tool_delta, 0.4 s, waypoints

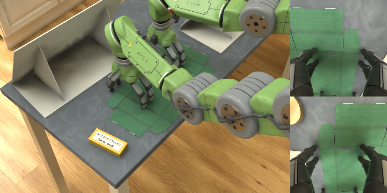R 35 992 959, 4 100 -3, 80 -5 -59, 110, tips 18 -63 147, 18 63 147, -18 63 147, -18 -65 146. L -74 992 810, 4 100 -3, -81 5 59, 111, tips 18 64 147, 18 -63 147, -18 -63 147, -18 65 146. Base. Camera 1008, -2 78 63, 100 3 0

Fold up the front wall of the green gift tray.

R498546505499500505499t500500500i500501499m500501499r500504501 L501452506501501505498t500497500i500500501m500500501r500497501 B500500500
